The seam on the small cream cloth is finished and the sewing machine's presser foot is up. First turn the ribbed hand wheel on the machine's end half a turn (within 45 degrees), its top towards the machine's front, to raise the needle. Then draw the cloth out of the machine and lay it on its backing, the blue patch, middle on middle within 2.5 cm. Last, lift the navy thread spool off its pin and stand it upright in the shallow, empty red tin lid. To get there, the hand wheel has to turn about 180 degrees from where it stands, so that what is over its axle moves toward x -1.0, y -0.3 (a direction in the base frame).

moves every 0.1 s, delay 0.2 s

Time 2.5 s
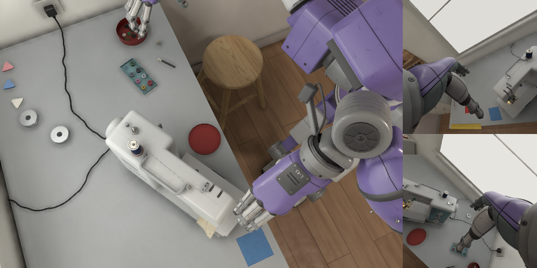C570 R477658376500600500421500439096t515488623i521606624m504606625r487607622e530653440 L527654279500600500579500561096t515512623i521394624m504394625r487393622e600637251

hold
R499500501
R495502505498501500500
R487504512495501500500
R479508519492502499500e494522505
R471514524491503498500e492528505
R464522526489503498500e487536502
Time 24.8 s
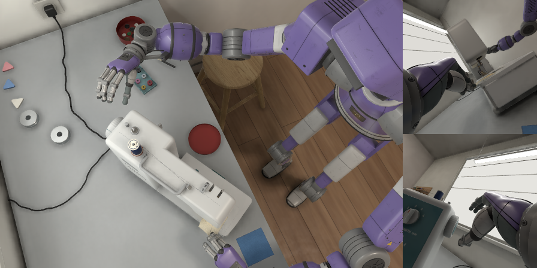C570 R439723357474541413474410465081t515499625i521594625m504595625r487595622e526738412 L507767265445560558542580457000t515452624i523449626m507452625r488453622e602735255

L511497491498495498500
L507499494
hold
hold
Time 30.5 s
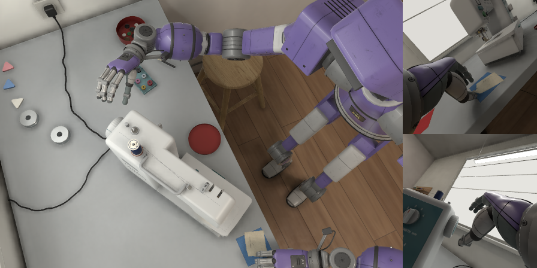C570 R439723357474541413474410465081t515499625i521594625m504595625r487595622e526738412 L547781253450587499587550503033t516476624i523428625m504428626r487429622e658719241

hold
Li500501500
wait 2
R501493496504499500500t500502499i500495500m500496500r500497500 L501490500
R503485492508497499500t500508499i500490500m500490500r500491500 L501480500t499499499
R505474488513495499500t500511500i500487500m500488500r500488500 L504468500t499500500
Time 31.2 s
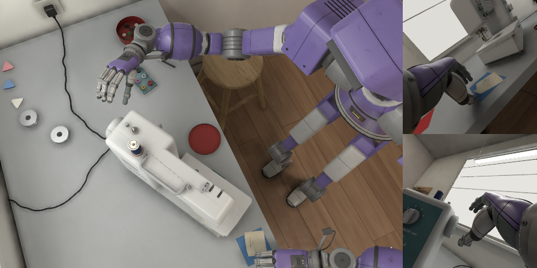C570 R439723357474541413474410465081t515499625i521594625m504595625r487595622e526738412 L547781253450587499587550503040t515481625i521426625m504426625r487425621e657719241

R506468484516494499500t500513500i500487500m500488500r500488500 L508460501
R506465482518493499500t500512500i500495500m500490500r500490500 L512459500
R507465482518493499500t500504500i500495500m500495500r500495500 L515464500
R507466482518493499500t500503500m500497500r500497500 L514472500
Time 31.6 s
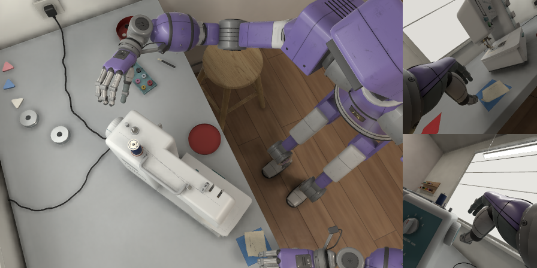C570 R441715353480555419476417449056t515510624i521580625m504582625r487582622e522730418 L549769253450587498587550503040t515481625i521426625m504426625r487425621e660709237

R508468480518493499500t500499500i500499500m501500500 L511480500
R509474478517493499500t501508499i500496499m500497499 L505490500
R510478475517493499500t500502500i500499500m500499500r500499500
R512485470518493499500t500506500i500497500m500498500
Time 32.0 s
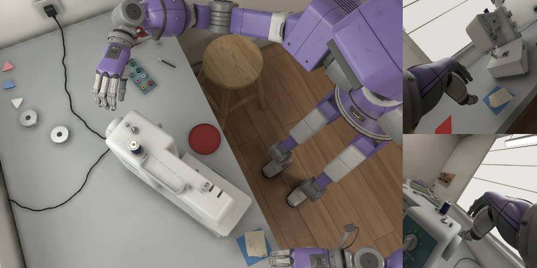C570 R444702345489575435482434427046t515516624i521576625m504576625r488577622e512713421 L554757253450587498587550503040t515481625i521426625m504426625r487425621e666699237

R513488467518494499500t500499501i500502501m500500501
R514494466516494499500t500499500
R514498467515494499500
R512501470513495499500
